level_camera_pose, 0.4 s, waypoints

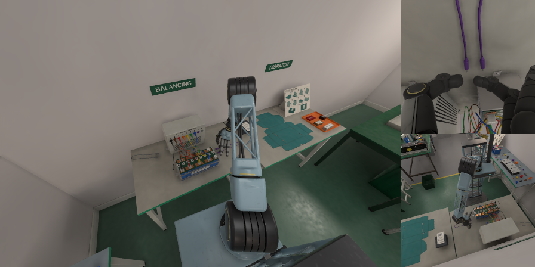R 155 902 759, -38 91 -17, 25 -8 -97, 18, tips 0 -22 157, 30 123 158, 0 20 160, -30 122 159. Camera 955, 0 71 71, 100 0 0
R539725440462591483525492403018t500500500i500500500m500500500r500500500

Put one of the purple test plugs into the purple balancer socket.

R538738439463591482527492404018t500501500i500502498r500503497
